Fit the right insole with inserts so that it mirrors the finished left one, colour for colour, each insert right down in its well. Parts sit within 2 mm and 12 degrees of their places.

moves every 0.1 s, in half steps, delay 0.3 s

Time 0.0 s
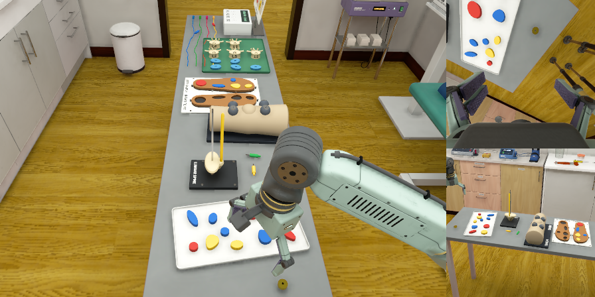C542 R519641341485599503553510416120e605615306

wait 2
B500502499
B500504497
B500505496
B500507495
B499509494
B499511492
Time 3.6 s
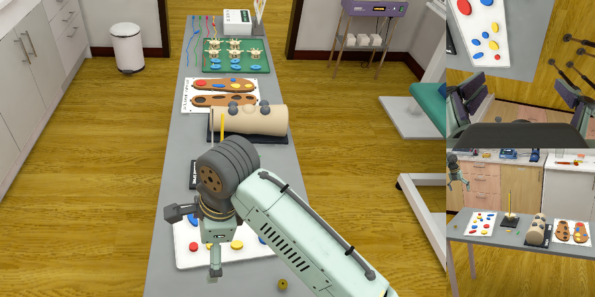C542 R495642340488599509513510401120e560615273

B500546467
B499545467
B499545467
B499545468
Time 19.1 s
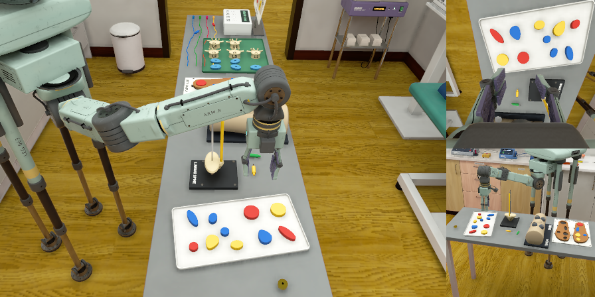C542 R528653401500600500400500496058e443622405

R493580493e480538471
R494564494
R496544495
R497528498
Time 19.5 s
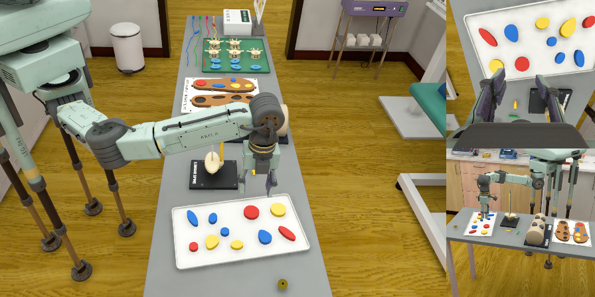C542 R526669399500600500400500496058e439629399

R498516499
R501508498
R501502498
R500500500
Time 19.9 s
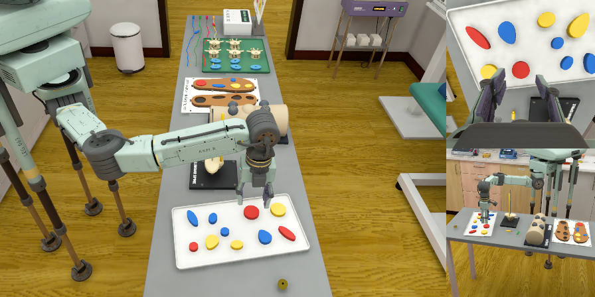C542 R525678399500600500400500496058e437635395

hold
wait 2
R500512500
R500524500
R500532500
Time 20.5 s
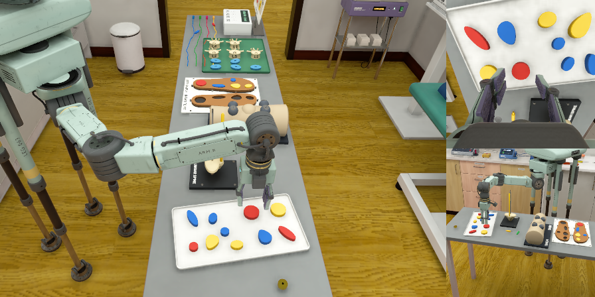C542 R525679398500600500400500497058e437636395

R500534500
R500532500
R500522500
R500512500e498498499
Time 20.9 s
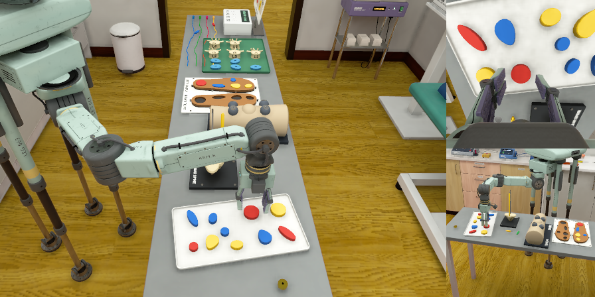C542 R525684398500600500400500496058e436638394

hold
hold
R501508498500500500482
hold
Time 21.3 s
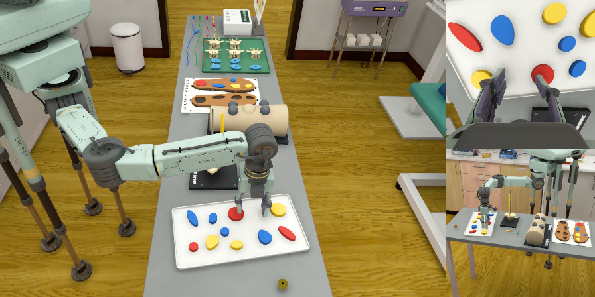C542 R525688398500600500400500496058e436640394

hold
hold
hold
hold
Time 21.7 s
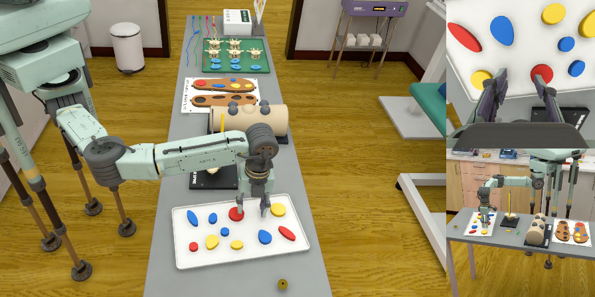C542 R525687398499600500400499497048e436640394

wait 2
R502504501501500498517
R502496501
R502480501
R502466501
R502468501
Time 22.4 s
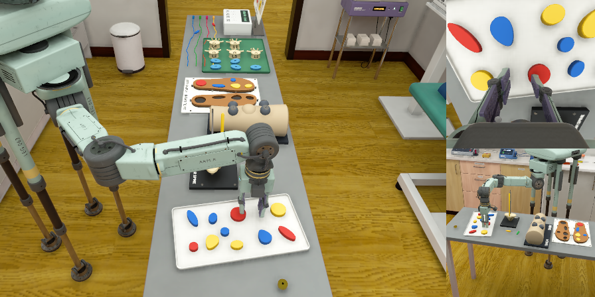C542 R525687398499600500400499497041e437640394

R500480500
R498490499
R500494500
hold
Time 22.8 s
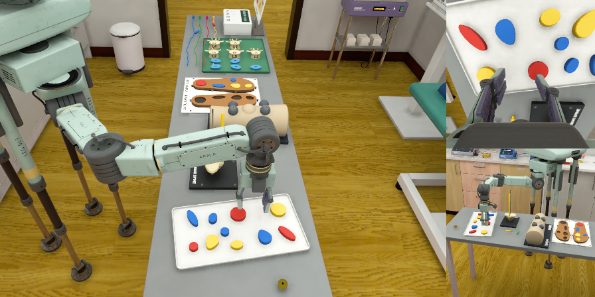C542 R526682398500600500400500496058e437637395

hold
hold
hold
hold
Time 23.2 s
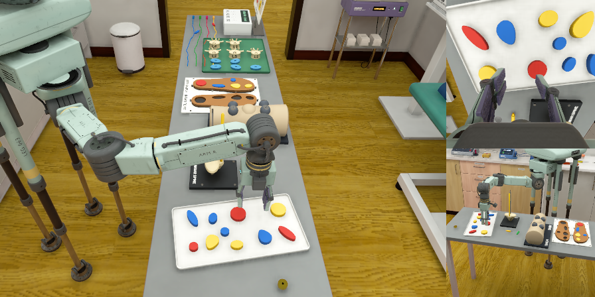C542 R526680398500600500400500497058e437637395

R492500497
R482500496
R468500494
R462498493
R468498494
R478500498e479494489
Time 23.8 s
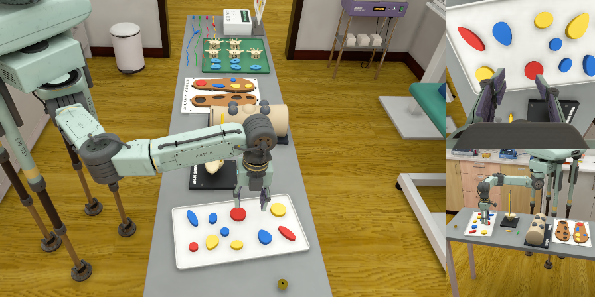C542 R523680398500600500400500496058e435637394

R487502499
R494500499
hold
hold
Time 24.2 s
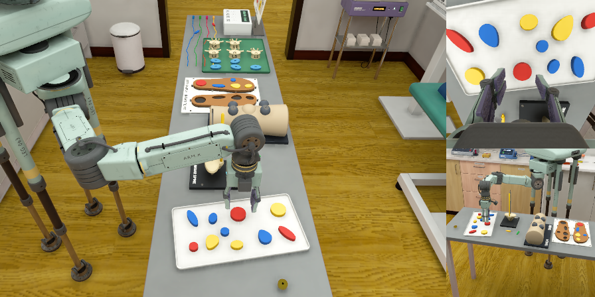C542 R517680397500600500400500496058e428636390

hold
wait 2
R500510500
R500522500
R498530499
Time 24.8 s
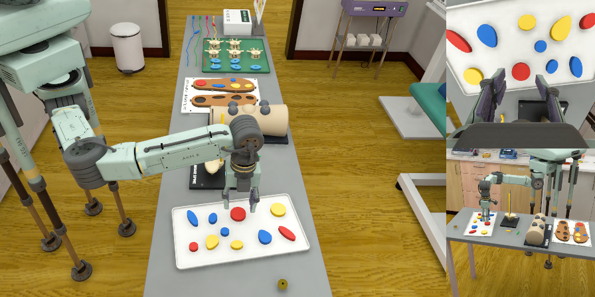C542 R516680397500600500400500497058e428636389

R500532500
R500526500
R500520500
R500512500
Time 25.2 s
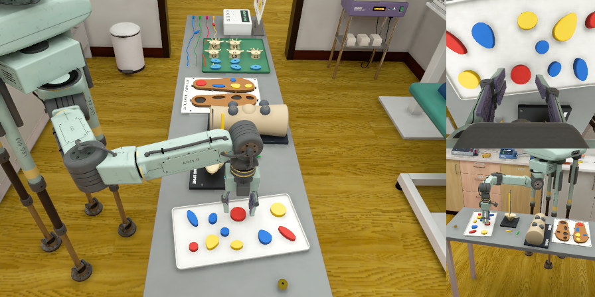C542 R516685397500600500400500497058e427638389

hold
hold
R499500502500500500482
hold
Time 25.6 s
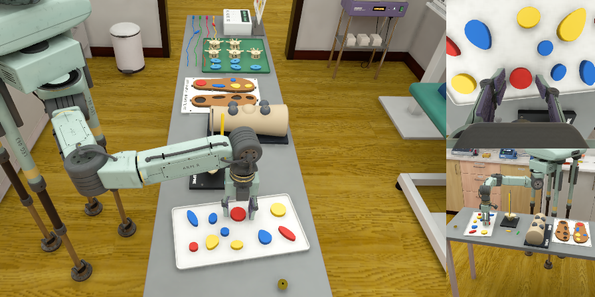C542 R516689397500600500400500497058e427641388

R500500500
hold
hold
hold
hold
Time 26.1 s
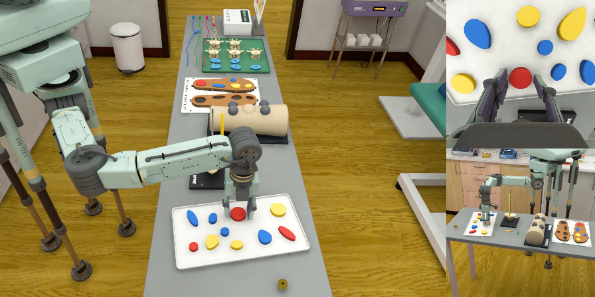C542 R516689397500600500400500497047e427641388

R500500500500500500495
hold
hold
hold
